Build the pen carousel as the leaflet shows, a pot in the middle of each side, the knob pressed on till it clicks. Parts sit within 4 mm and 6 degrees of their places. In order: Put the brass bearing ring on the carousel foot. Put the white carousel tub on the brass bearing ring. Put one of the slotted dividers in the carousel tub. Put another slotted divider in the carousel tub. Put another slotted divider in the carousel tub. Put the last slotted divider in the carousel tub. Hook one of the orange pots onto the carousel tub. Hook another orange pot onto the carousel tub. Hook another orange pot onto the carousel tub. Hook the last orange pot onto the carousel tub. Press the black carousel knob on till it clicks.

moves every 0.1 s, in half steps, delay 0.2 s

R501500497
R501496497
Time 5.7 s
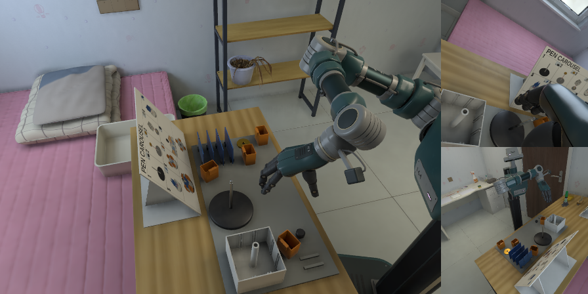C546 R537647356501600500401501513096t515488623i521606624m504606625r487607622l472604602e568605436

R504486498e500488500
R504472498e500472500
R503458497e500460500
R501450497e500456500
R501446497e500454500
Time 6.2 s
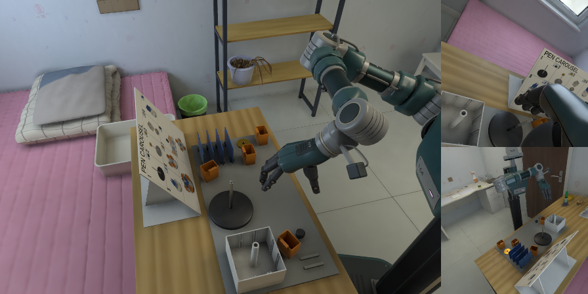C546 R537643356501600500401501513096t515488623i521606624m504606625r487607622l472604602e568602436

R501450497e500454500
R503454497e500456500
R503458497e500458500
R501458497e500460500
R501460497e500462500
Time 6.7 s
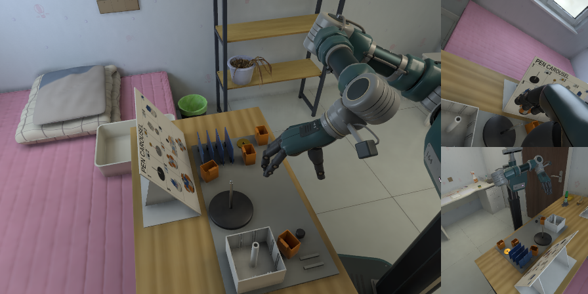C546 R537628356501600500401501513096t515488623i521606624m504606625r487607622l472604602e568587436

R504460498e500462500
R504460498e500462500
R501460497e498462501
R501458497e498460501
R503462497e498460501
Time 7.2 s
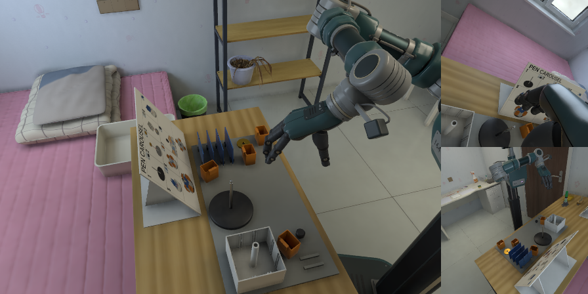C546 R537619356501600500401501513096t515488623i521606624m504606625r487607622l472604602e568579436

R503474497e498468501
R503488497
hold
hold
hold
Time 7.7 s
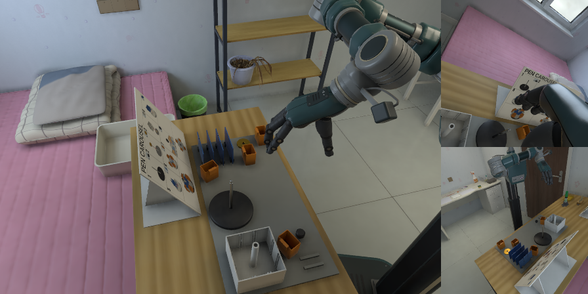C546 R537612356501600500401501513096t515488623i521606624m504606625r487607622l472604602e568570436

hold
B500498501
B502490505
B504478512
B507465518
B508457522
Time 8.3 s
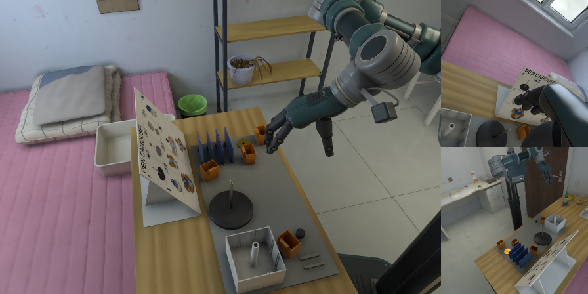C546 R537612356501600500401501513096t515488623i521606624m504606625r487607622l472604602e568570437

B509454523
B509457523
B508464519
B505476514
B502489506
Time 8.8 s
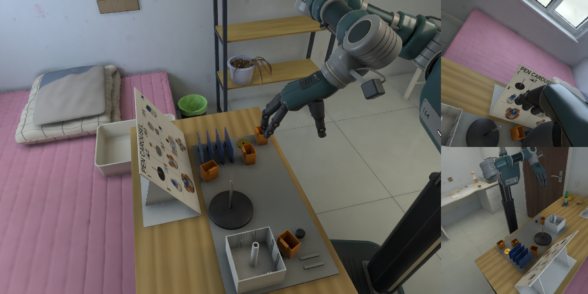C546 R537612370501600500400501505096t515488623i521606624m504606625r487607622l472604602e561570452

hold
hold
hold
hold
hold
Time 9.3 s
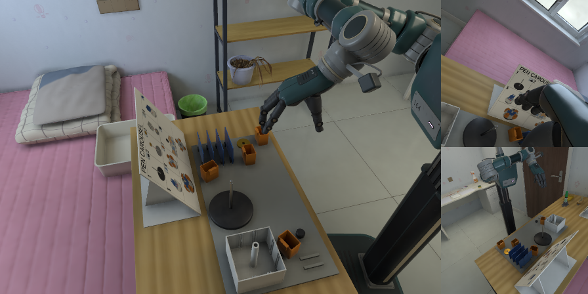C546 R537612372501600500400501502096t515488623i521606624m504606625r487607622l472604602e558570455

hold
hold
hold
hold
Ri498500500m500487500r500495501
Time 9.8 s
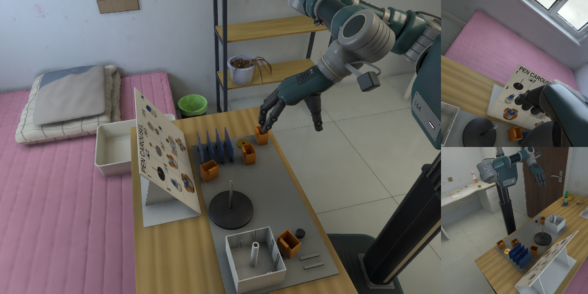C546 R536612373501600500400501502096t515488623i521606624m504606625r487607622l472604602e558570456

Ri496500500m500461491r500472499l501485506
Ri495500500m501443468r501440477l505454502
Rm502452453r502441452l507436478
Ri498500500m502476459r504465447l506452454
Rm501494478r502491466l504479458
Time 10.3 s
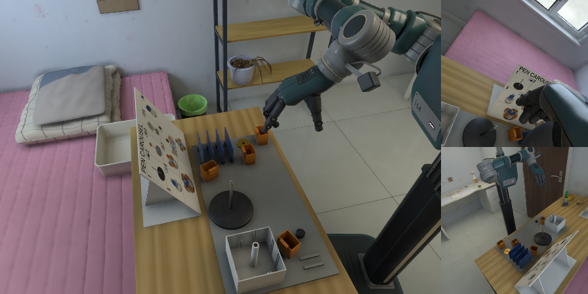C546 R536612373501600500400501502084t515488623i518606624m504568616r486575620l473587609e558570456

Rl501499476
hold
Rr500500499
R505502496497500497500
R509508490491502493500l500500499
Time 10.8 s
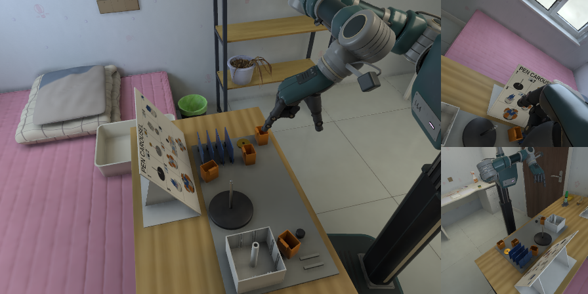C546 R536612373501600500400501502072t515488623i516605624m506544575r490540567l478539561e558570456

R513512484484504487500
R517516478474506480500e495524515
R522518471467508473500e496530521
R529518466460510467500e495540524
R533514460453514461500e495552528
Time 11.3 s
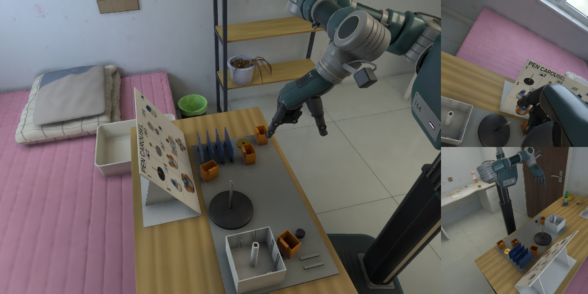C546 R539614370510599488401510504072t515488623i516605624m506544575r490540566l478539560e557574458

R537506458447520453500e497558534
R538496456441526443500e500566535
R535484459437530433500e504572540
R526470465434534426500e508580540
R514454472433540418500e514584544
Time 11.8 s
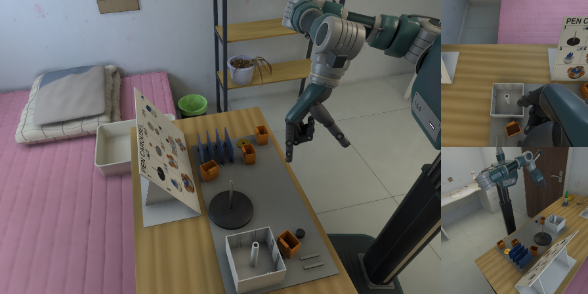C546 R548616358539573444414550506072t515488623i516605624m506544575r490540566l478539560e557587465

R497442484430544408500e521584545
R477432501431546399500e529586548
R453430522430548393500e538586553
R430436545429550384500
R409448571428548381500
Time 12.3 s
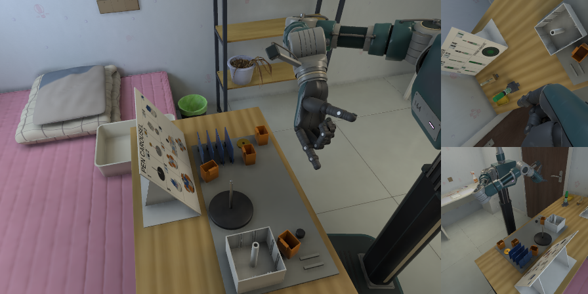C546 R549600351534491406473595481072t515488623i516605624m506544575r490540566l478539560e561607477

R391468596426546377500
R377496620425546373500
R372526639423546374500
R378558658420546378500
R391588672415548382500
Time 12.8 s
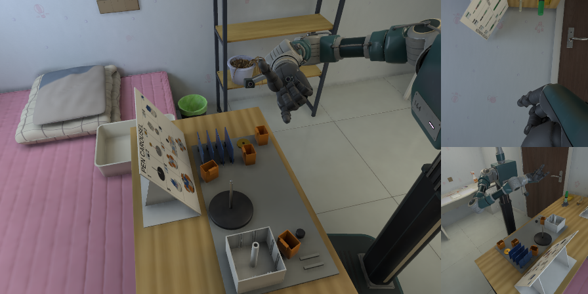C546 R520588374448443437541548423072t515488623i516606624m506544575r490540566l478539560e575628490

R411614679415550386500e587548541
R436636682414552395500e584532540
R464648681415558403500
R492656675419562411500
R518658666424564419500e577506533
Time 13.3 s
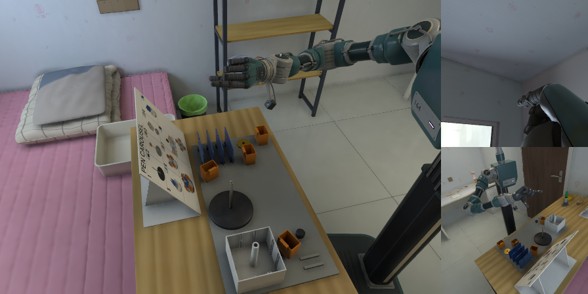C546 R491620428401517502489443419072t515488623i516606624m506544575r490540566l478539560e601641504

R542654656431568429500e572494532
R560640637434570437500e564490527
R564618605436566442500
R555588563438556452500
R541562526442544461500
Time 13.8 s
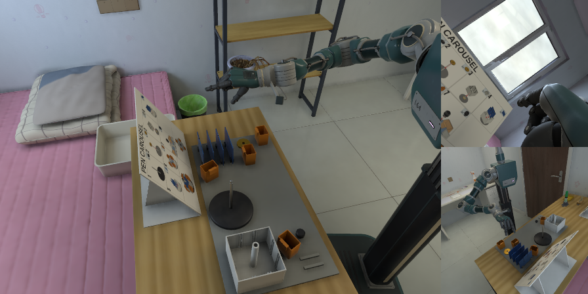C546 R500659467438577517422440485072t515488623i516606624m506544575r490540566l478539560e617640511

R532544504449536467500
R528534495455530471500
R528530490461526475500
R526524489467522479500e502518490
R523520488472518481500
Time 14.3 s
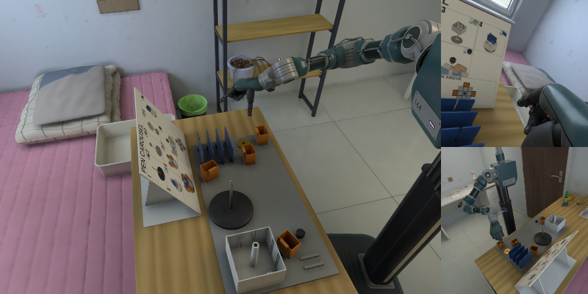C546 R512677474471595490412478541072t515488623i516606624m506544575r490540566l478539560e620643510

R519514490478514483500
R516508491484510487500
R512506493491506493500
R507502495497502497500
R504500498499500498500
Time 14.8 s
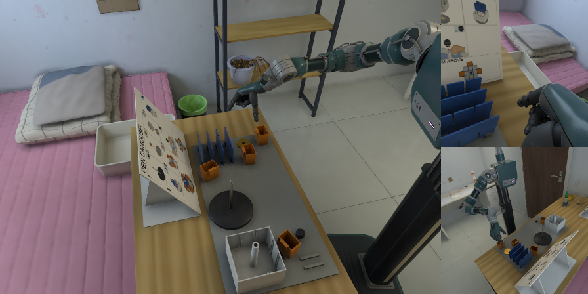C546 R518682471484594471418504557072t515488623i516606624m506544575r490540566l478539560e621646508

hold
hold
R501498497
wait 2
R502496495
hold
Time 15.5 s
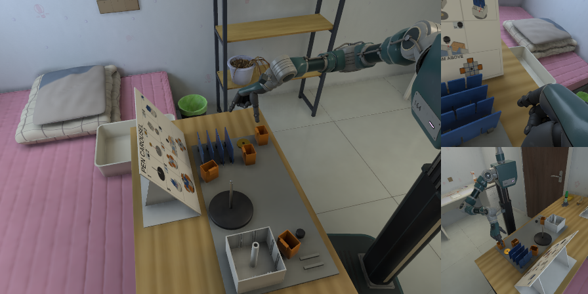C546 R519682470485594469419506558072t515488623i516606624m506544575r490540566l478539560e621646508

R503498497
hold
hold
R503512497t500502501i500498501
R504532498t500507501i499493501
R506560498t500512501i500489501
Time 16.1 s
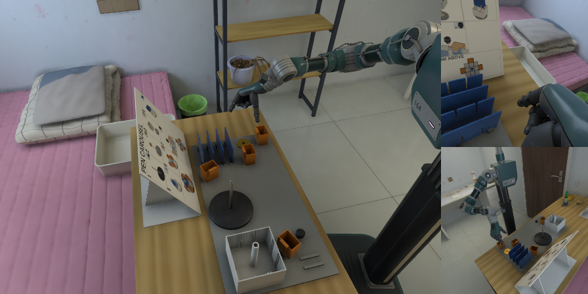C546 R519682470485594469419506558072t515488623i516605624m506544575r490540566l478539560e621646508

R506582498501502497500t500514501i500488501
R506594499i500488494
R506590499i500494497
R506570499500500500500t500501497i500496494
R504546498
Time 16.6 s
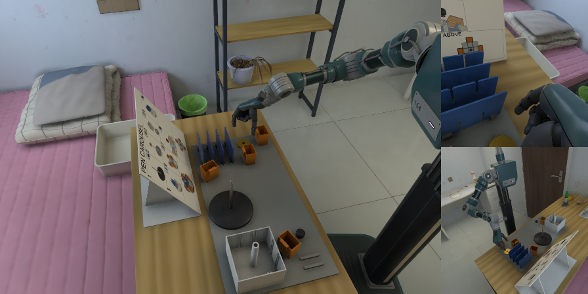C546 R520704470486594469419507559046t515504625i515587622m506544575r490540566l478539560e624653503

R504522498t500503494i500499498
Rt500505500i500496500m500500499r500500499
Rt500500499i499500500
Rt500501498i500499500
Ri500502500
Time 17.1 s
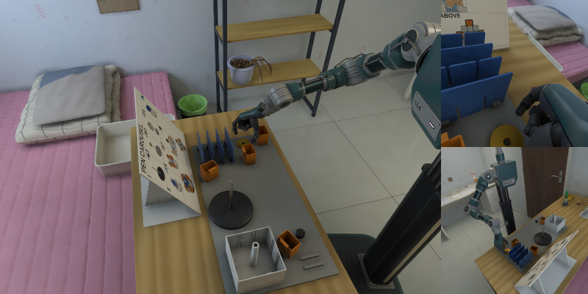C546 R521710470486594469419507559042t515507622i515584619m506544574r490540566l478539560e625656501

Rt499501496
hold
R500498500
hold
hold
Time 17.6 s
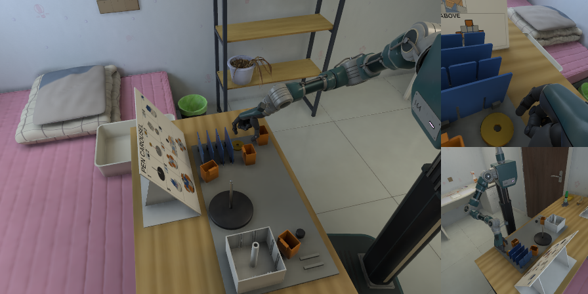C546 R521710470486594469419507559042t515508618i515586619m506544574r490540566l478539560e625656501

hold
R498492496500502500500
R492490492500506500500
R477506486500514500500
R468526481500520500500
R473530483500516500500
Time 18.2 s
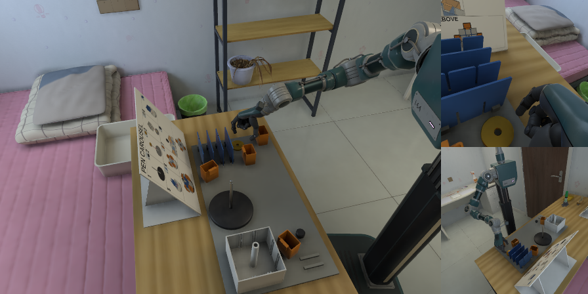C546 R518710469485594470422507563042t515508618i515586619m506544574r490540566l478539560e623658499

R490526491502508499500
R499514498
hold
hold
hold
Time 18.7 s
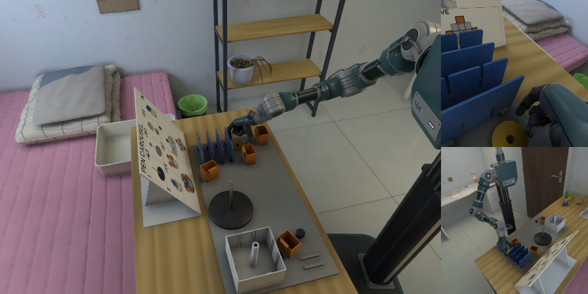C546 R514715467483594472427507568042t515508618i515586619m506544574r490540566l478539560e620662493

R501506497500502500500e498496501
R501514497
R501520497
R503520497
R503510497501500502500
R502502499
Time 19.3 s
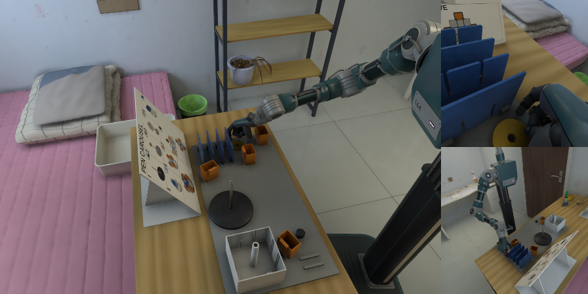C546 R514718467483594472428507569042t515508618i515586619m506544574r490540566l478539560e619662492

hold
hold
R500506500t500502497i499498496
R500512500t501505492i500496492
R500518500i500496492
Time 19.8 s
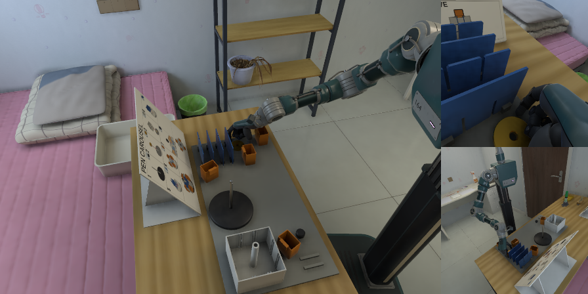C546 R514719467482594472428506569042t515508618i515585619m506544574r490540566l478539560e620663492

R500518500t501505493i500495493
R501516502t499499501i500494496
R501518502i500493498
Rt500505499i500496500
R504516498499500498500t500514496i502490498m500500498r500501498l501501498
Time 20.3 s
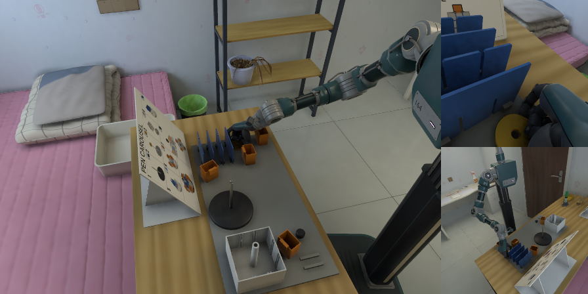C546 R513722468481594472428506569034t516513610i516580608m506544574r490540566l478539560e619664490

Rt500522493i502483495m500500497r500500497
Rt500524493i503481494m500500497l501501497
Ri502481495m500500497r500500497
Rt500521495m500500497r500500497l501500498
Rm500500497l500500498
